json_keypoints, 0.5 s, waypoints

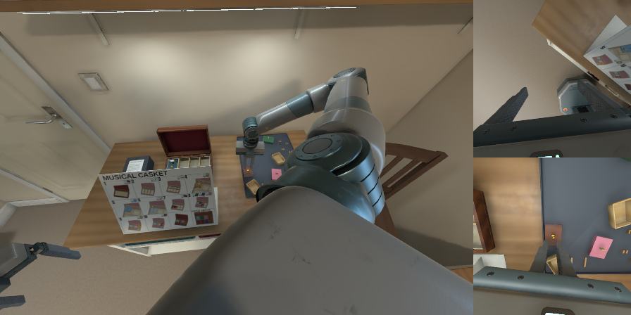R 361 -465 80, -3 3 -100, -79 -61 1, 22. L 529 288 190, 0 0 -100, 0 -100 0, 128. Base. Head -50 52. Camera 103 -61 770, 39 -47 -79, -77 -64 0
{"right": {"points": [364.6, -467.9, 200.0, 377.7, -452.0, 79.9, 344.6, -477.6, 80.2]}, "left": {"points": [529.3, 287.9, 310.0, 529.0, 213.6, 190.1, 529.1, 361.6, 189.8]}, "base": [0.0, 0.0, 0.000], "head": [-0.871, 0.908]}

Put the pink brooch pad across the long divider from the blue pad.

{"right": {"points": [242.2, -550.3, 192.0, 258.6, -537.5, 72.0, 224.0, -561.0, 72.0]}, "left": {"points": [529.5, 288.0, 309.8, 529.3, 213.7, 190.0, 529.4, 361.7, 189.7]}, "base": [0.0, -0.3, 0.000]}
